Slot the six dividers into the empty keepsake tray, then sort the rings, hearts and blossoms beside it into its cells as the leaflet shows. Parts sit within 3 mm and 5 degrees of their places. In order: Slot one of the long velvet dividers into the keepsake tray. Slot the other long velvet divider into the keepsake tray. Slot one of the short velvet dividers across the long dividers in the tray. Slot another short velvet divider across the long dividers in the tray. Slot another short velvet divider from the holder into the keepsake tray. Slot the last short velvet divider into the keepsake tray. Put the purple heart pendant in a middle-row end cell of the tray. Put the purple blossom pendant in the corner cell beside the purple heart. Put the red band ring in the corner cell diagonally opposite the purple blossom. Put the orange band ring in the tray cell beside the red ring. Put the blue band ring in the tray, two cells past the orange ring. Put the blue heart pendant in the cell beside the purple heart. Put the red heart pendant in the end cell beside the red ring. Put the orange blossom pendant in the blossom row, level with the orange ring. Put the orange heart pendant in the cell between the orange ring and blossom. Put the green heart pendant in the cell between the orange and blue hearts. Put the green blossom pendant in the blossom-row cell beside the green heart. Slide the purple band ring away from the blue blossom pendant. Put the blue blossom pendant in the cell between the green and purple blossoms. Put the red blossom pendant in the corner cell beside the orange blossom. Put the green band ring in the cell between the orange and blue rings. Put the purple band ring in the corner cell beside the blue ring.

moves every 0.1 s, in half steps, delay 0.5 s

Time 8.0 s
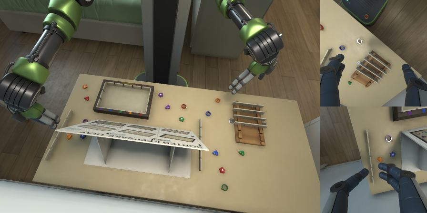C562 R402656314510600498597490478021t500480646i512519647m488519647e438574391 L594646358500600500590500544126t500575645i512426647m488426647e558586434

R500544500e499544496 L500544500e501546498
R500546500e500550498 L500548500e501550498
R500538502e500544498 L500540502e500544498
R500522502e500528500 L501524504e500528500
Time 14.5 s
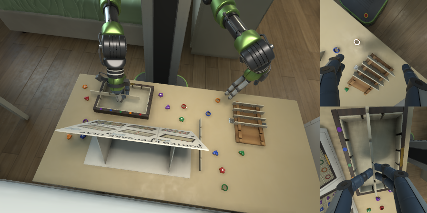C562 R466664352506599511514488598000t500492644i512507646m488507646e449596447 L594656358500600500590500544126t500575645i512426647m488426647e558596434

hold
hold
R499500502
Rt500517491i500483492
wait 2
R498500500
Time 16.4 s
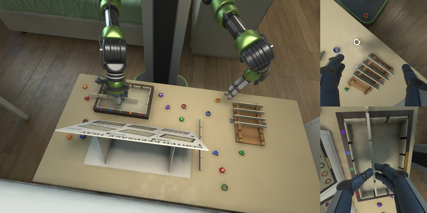C562 R464667350501599512513488598000t500492644i512507646m488507646e449596445 L594656358500600500590500544126t500575645i512426647m488426647e558596434

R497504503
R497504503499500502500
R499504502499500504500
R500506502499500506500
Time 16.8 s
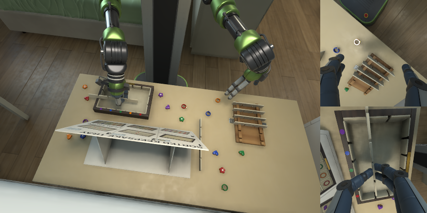C562 R464669350501599512513488598000t500492644i512507646m488507646e450596444 L594656358500600500590500544126t500575645i512426647m488426647e558596434

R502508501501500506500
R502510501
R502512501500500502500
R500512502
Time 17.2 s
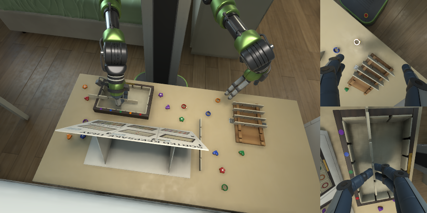C562 R464670350501599512513488598000t500492644i512507646m488507646e450596444 L594656358500600500590500544126t500575645i512426647m488426647e558596434

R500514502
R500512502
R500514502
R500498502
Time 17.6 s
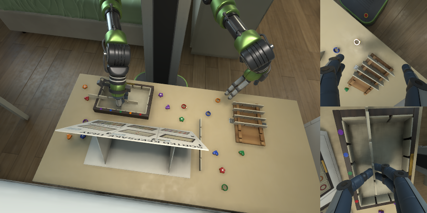C562 R464672350497599512513488598000t500492644i512507646m488507646e450596443 L594656358500600500590500544126t500575645i512426647m488426647e558596434

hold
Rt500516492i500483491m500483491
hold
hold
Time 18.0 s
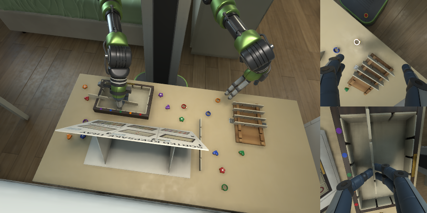C562 R464674350497599512513488598000t500493644i512507646m488508646e450596442 L594656358500600500590500544126t500575645i512426647m488426647e558596434

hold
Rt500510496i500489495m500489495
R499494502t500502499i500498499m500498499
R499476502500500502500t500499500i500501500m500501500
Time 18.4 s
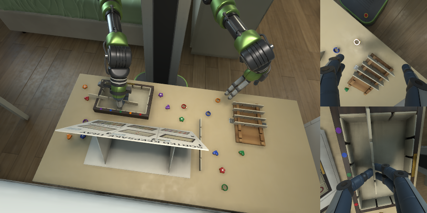C562 R464674350497599512513488598000t500493644i512508646m488508646e450596443 L594656358500600500590500544126t500575645i512426647m488426647e558596434

R499454506t500498500i500503500m500503500
R503438522t500497500i500503500m500503500
R506434542t500494500i500507500m500507500
R506452552t500490500i500509500m500509500
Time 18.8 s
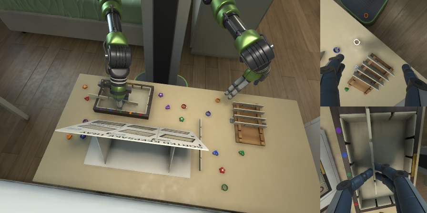C562 R464673350497599512513488598000t500492644i512508646m488508646e450596443 L594656358500600500590500544126t500575645i512426647m488426647e558596434

R506476552t500492501m500507500
R504494536
R502500518
hold
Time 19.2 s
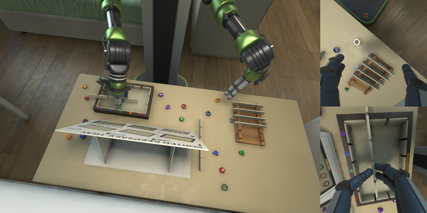C562 R464668350496599512513488598003t500490645i512510647m488510646e449596445 L594656358500600500590500544126t500575645i512426647m488426647e558596434

R500500502
hold
hold
hold
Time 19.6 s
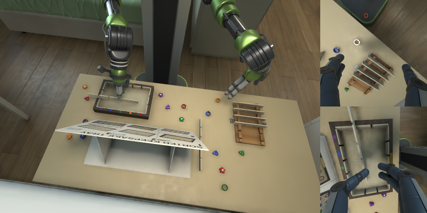C562 R465661359496599512513488598020t500481645i512519647m488518646e446595452 L594656358500600500590500544126t500575645i512426647m488426647e558596434

R484498493499498502500
R467500483499496506500
R450506471498494511500
R442512464499492515500
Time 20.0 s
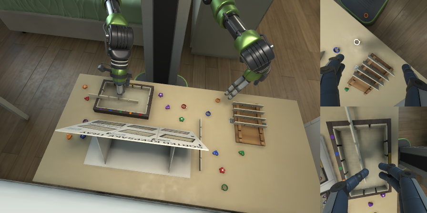C562 R466661360496599513513488598021t500480645i512519647m488519647e446595453 L594656358500600500590500544126t500575645i512426647m488426647e558596434

R450520471
R467524481500496508500
R484520493
hold
hold
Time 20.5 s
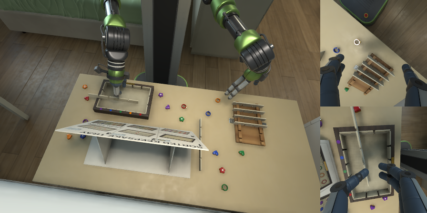C562 R461661357493599512512489599021t500480645i512519647m488519647e447595452 L594656358500600500590500544126t500575645i512426647m488426647e558596434

hold
hold
hold
hold
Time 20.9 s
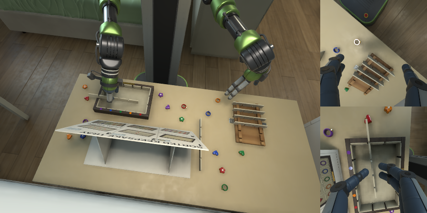C562 R454665353487598512509489599021t500480645i512519647m488519647e449596448 L594656358500600500590500544126t500575645i512426647m488426647e558596434

R502508501
R503518503500498500500
R503522503
R500520502
R500514502
hold
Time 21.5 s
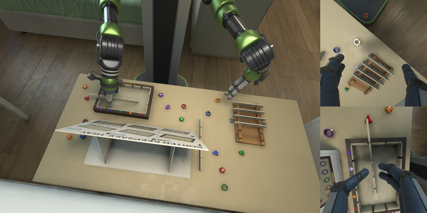C562 R454666353487598512509489599021t500480645i512519647m488519647e449596448 L594656358500600500590500544126t500575645i512426647m488426647e558596434

hold
hold
R500504502t500504500i500496500m500496500
R500508502500502500500t500505500i500495500m500495500
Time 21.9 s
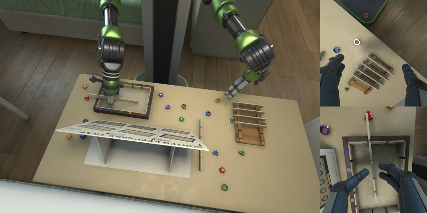C562 R454669353487598512508489599021t500480645i512519647m488519647e449596448 L594656358500600500590500544126t500575645i512426647m488426647e558596434

Ri500495500
Rt500505500i500495500m500495500
Rt500505500i500495500m500495500
Rt500505500i500495500m500495500
Rt500505500i500495500m500495500
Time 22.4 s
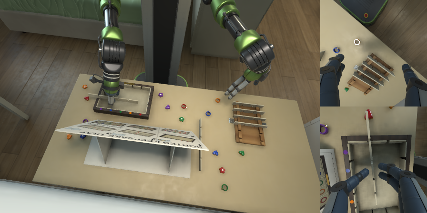C562 R454671353487598512508489599018t500482645i512518647m488517647e449596447 L594656358500600500590500544126t500575645i512426647m488426647e558596434

Rt500505500i500495500m500495500
Rt500501500i500495500m500495500
Rt500504498i500497498m500497498
Rt500512493i500491495m500491495
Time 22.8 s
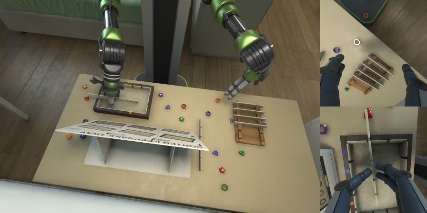C562 R454671353487598512509489599006t500488645i512512647m488512647e449596447 L594656358500600500590500544126t500575645i512426647m488426647e558596434

Rt500520489i500487493m500486493
Rt500520489i500485493m500485493
Ri500485493m500485493
hold
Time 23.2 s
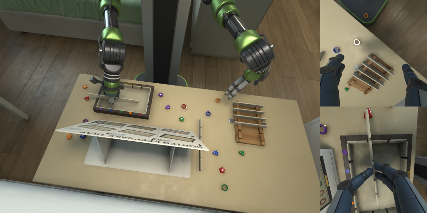C562 R454671353487598512509489599001t500490646i512508647m488508648e449596447 L594656358500600500590500544126t500575645i512426647m488426647e558596434

R500496500
R500484502
R500468502
R500460502
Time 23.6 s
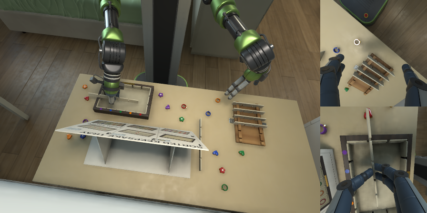C562 R454671353487598512509489599000t500493644i512508646m488508646e449596447 L594656358500600500590500544126t500575645i512426647m488426647e558596434

R499462502
R499474502
R499486502
hold
hold
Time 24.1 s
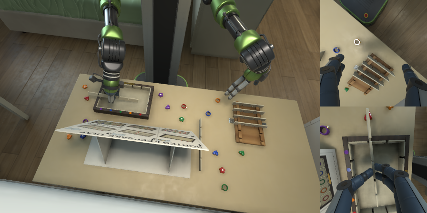C562 R454668353487598512509489599000t500493644i512508646m488508646e449596448 L594656358500600500590500544126t500575645i512426647m488426647e558596434

hold
R502494501
R504490501500500498500
R514486497498502492500
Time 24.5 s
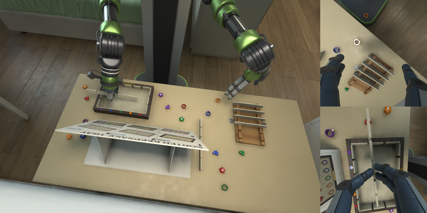C562 R454664353487598512509489599000t500493644i512508646m488508646e449596448 L594656358500600500590500544126t500575645i512426647m488426647e558596434

R525488494499504486500
R543496490499508478500
R550506486497508472500t500518491m500484492
R540516488498508476500
R523522494
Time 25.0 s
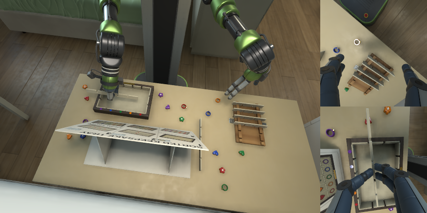C562 R455663353487598512509489599000t500493644i512508646m488508646e449596448 L594656358500600500590500544126t500575645i512426647m488426647e558596434

R510518500501502494500
hold
R500502502
hold
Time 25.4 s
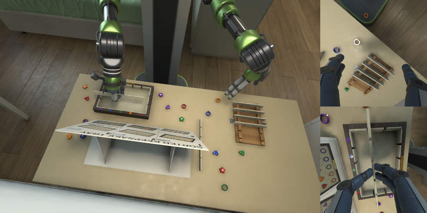C562 R462663351501599511512489599000t500493644i512508646m488508646e449596447 L594656358500600500590500544126t500575645i512426647m488426647e558596434

R500500502
hold
hold
hold
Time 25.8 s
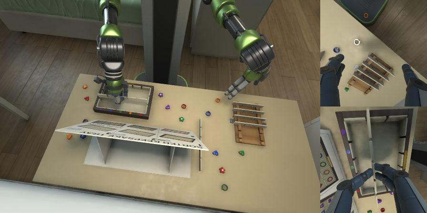C562 R464666350506599511513488598000t500492644i512508646m488508646e450596446 L594656358500600500590500544126t500575645i512426647m488426647e558596434

hold
R500502502
R502504500498500499500
R502508500
R500508500
R500508502
R500508500t500517491i500484492
R500510502
R500510502
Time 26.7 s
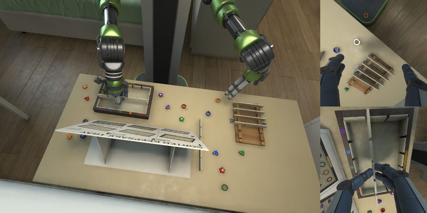C562 R465666350506599511513488599000t500492644i512508646m488508646e450596445 L594656358500600500590500544126t500575645i512426647m488426647e558596434

R499508502
R497506503
R494504501
R497504503500500502500
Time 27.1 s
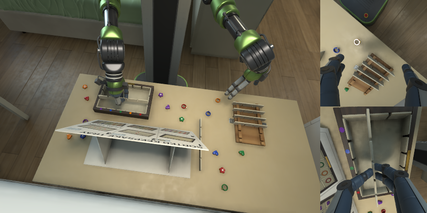C562 R465668350506599510513489599000t500492644i512508646m488508646e450596445 L594656358500600500590500544126t500575645i512426647m488426647e558596434

R500504502501500506500
R502506501
R502508501499500506500
R500510502
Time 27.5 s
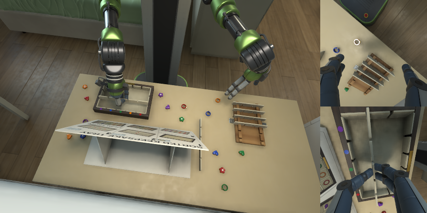C562 R465670350506599510513489599000t500492644i512508646m488508646e450596445 L594656358500600500590500544126t500575645i512426647m488426647e558596434

R500512502499500504500
R500512500
R502512501
R500512502
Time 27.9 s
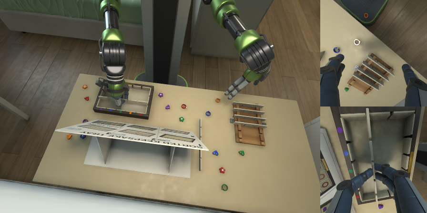C562 R464671350504599511513488598000t500492644i512508646m488508646e450596444 L594656358500600500590500544126t500575645i512426647m488426647e558596434

R500514502
R500514500
R500510502
hold
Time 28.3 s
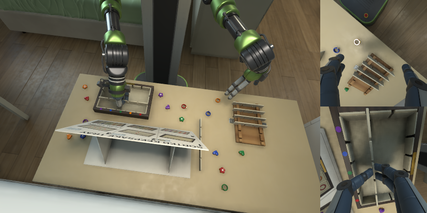C562 R465673350502599511513489599000t500492644i512508646m488508646e450596444 L594656358500600500590500544126t500575645i512426647m488426647e558596434

R500498502
hold
hold
hold
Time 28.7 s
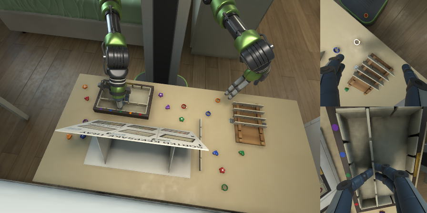C562 R465675350501599511513489599000t500492644i512508646m488508646e450596443 L594656358500600500590500544126t500575645i512426647m488426647e558596434

hold
hold
hold
hold
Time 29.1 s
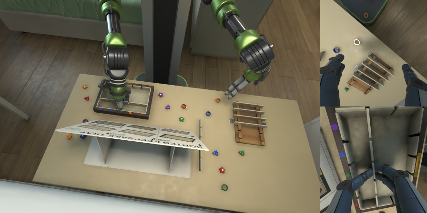C562 R465675350501599511513489599000t500493644i512508646m488508646e450596443 L594656358500600500590500544126t500575645i512426647m488426647e558596434

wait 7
Rt500510496i500490496m500490496 Lt500493500i500507500m500507500
Rt500502499i500498499m500498499 Lt500488500i500512500m500512500
Rt500499500i500501500m500501500 Lt500488500i500512500m500512500
Rt500498500i500502500m500502500 Lt500489500i500511500m500511500
Rt500497500i500503500m500503500 Lt500489500i500511500m500511500
Rt500494500i500506500m500507500 Lt500489500i500511500m500511500
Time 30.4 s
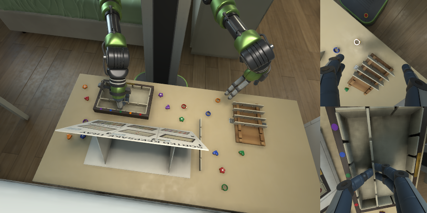C562 R465675350501599511513489599000t500492644i512508646m488508646e450596443 L594656358500600500590500544126t500575645i512426647m488426647e558596434

Rt500490500i500509500m500509500 Lt500489500i500511500m500511500
R499500502 Lt500489500i500511500m500511500
Lt500489500i500511500m500511500
Lt500489500i500511500m500511500
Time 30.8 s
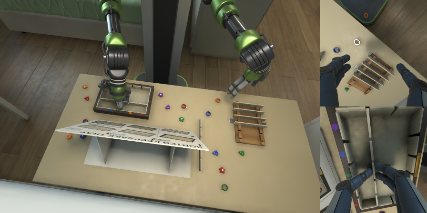C562 R465675350501599511513489599002t500490645i512510646m488510646e450596443 L594656358500600500590500544103t500561646i512441647m488441647e558596434

Rt500500501 Lt500489500i500512500m500512500
Rt500500501 Lt500488500i500512500m500512500
Lt500488500i500512500m500512500
Lt500488500i500513500m500513500
